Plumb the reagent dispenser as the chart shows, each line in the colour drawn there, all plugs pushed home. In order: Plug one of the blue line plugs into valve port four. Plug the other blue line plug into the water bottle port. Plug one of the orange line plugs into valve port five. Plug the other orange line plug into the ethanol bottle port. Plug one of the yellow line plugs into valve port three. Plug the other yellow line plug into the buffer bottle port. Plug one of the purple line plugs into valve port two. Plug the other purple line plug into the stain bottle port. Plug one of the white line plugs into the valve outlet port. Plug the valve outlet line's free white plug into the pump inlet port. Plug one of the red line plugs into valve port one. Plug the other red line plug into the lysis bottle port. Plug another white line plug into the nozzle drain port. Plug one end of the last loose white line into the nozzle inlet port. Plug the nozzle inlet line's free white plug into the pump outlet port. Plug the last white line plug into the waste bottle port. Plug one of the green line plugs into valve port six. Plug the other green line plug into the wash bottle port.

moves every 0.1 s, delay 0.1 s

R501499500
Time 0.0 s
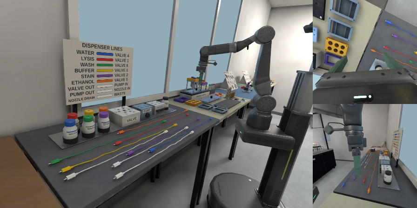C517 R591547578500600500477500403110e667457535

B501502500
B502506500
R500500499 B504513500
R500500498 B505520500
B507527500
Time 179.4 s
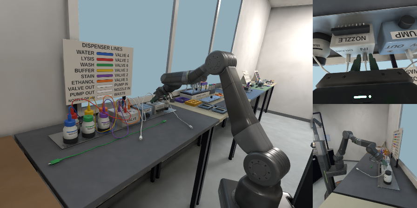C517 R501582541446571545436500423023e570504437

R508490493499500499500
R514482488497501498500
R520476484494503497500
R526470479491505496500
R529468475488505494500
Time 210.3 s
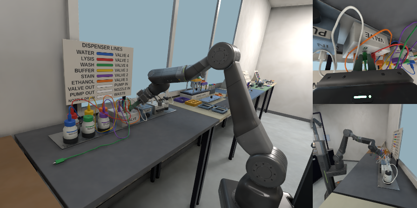C517 R470582488430571507492501400013e565498420

R500512499499500497500
hold
hold
R500506499500500498500
R501502499500500500510
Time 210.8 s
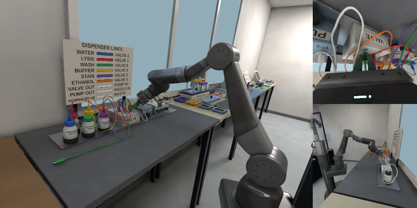C517 R470582488429571507491501400013e565498420

R501501499
hold
hold
hold
hold
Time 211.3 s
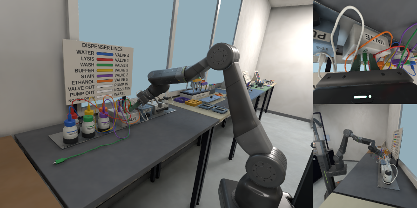C517 R470583488430571506491500400023e565498420

R501498499
R505495499500501500500
R510490498499501500500
R518482498497503499500
R525477498495505498500
R531472497492508497500
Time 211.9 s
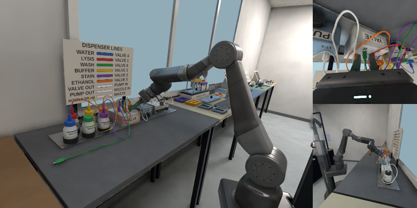C517 R475578487430572507488497401023e571494417

R533471496490510495500
R530473492488511494500
R525477488487512494500
R514484480487513495500
R502491472487513495500
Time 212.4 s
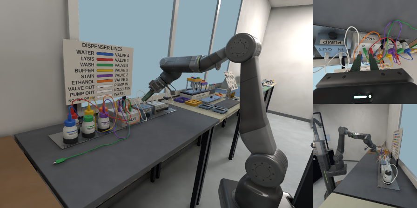C517 R490564483438578504468479408023e581488409

R493497465487513494500
R488500461487513494500
R486501459487513494500
R486502459486513495500
R486502460486513495500
